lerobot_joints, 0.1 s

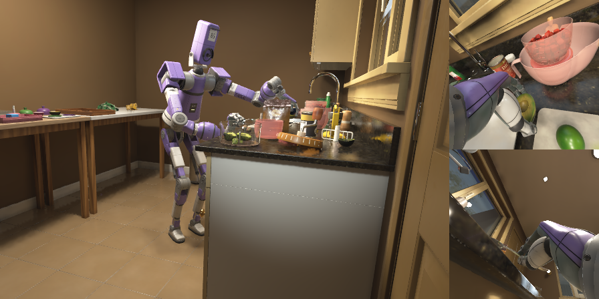R joints 64 12 -76 79 -92 -87 118, 579 -4 947, 100 -10 2, -4 -17 98, 0, tips 15 38 124, 21 51 126, 4 51 124, -12 49 122. L joints 86 46 -40 92 27 -106 84, 604 367 975, 13 -6 -99, -43 -90 0, 67, tips 15 -3 124, 24 -84 125, 6 -85 125, -10 -40 64. Torso joints 400. Base. Camera 1826 -1089 1099, -78 60 -19, 61 79 4
{"right_j1.pos": 63.7, "right_j2.pos": 11.8, "right_j3.pos": -76.3, "right_j4.pos": 79.3, "right_j5.pos": -91.6, "right_j6.pos": -87.3, "right_j7.pos": 117.5, "right_grip.pos": 0, "right_thumb_x.pos": 15.2, "right_thumb_y.pos": 37.8, "right_thumb_z.pos": 124.0, "right_index_x.pos": 21.3, "right_index_y.pos": 51.3, "right_index_z.pos": 125.9, "right_middle_x.pos": 3.7, "right_middle_y.pos": 50.9, "right_middle_z.pos": 124.4, "right_ring_x.pos": -12.5, "right_ring_y.pos": 48.6, "right_ring_z.pos": 122.1, "left_j1.pos": 86.5, "left_j2.pos": 46.1, "left_j3.pos": -40.1, "left_j4.pos": 91.6, "left_j5.pos": 27.5, "left_j6.pos": -105.9, "left_j7.pos": 84.1, "left_grip.pos": 69, "left_thumb_x.pos": 14.5, "left_thumb_y.pos": -2.9, "left_thumb_z.pos": 124.1, "left_index_x.pos": 24.2, "left_index_y.pos": -83.9, "left_index_z.pos": 125.5, "left_middle_x.pos": 6.5, "left_middle_y.pos": -85.2, "left_middle_z.pos": 125.2, "left_ring_x.pos": -9.8, "left_ring_y.pos": -40.2, "left_ring_z.pos": 63.8, "t1.pos": 399.8, "forward.pos": 0.0, "left.pos": 0.0, "turn_left.pos": 0.0}

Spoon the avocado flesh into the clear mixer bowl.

{"right_j1.pos": 63.7, "right_j2.pos": 11.9, "right_j3.pos": -76.2, "right_j4.pos": 79.3, "right_j5.pos": -91.6, "right_j6.pos": -87.3, "right_j7.pos": 117.5, "right_grip.pos": 0, "right_thumb_x.pos": 15.9, "right_thumb_y.pos": 49.2, "right_thumb_z.pos": 119.8, "right_index_x.pos": 20.5, "right_index_y.pos": 44.1, "right_index_z.pos": 123.8, "right_middle_x.pos": 3.8, "right_middle_y.pos": 49.8, "right_middle_z.pos": 123.9, "right_ring_x.pos": -12.3, "right_ring_y.pos": 45.7, "right_ring_z.pos": 120.6, "left_j1.pos": 87.0, "left_j2.pos": 45.8, "left_j3.pos": -40.2, "left_j4.pos": 91.9, "left_j5.pos": 28.0, "left_j6.pos": -105.6, "left_j7.pos": 82.7, "left_grip.pos": 54, "left_thumb_x.pos": 14.7, "left_thumb_y.pos": -7.3, "left_thumb_z.pos": 125.0, "left_index_x.pos": 24.1, "left_index_y.pos": -81.4, "left_index_z.pos": 125.4, "left_middle_x.pos": 6.4, "left_middle_y.pos": -83.4, "left_middle_z.pos": 125.7, "left_ring_x.pos": -9.9, "left_ring_y.pos": -40.3, "left_ring_z.pos": 64.5, "t1.pos": 399.8, "forward.pos": 0.1, "left.pos": -0.2, "turn_left.pos": 0.0}
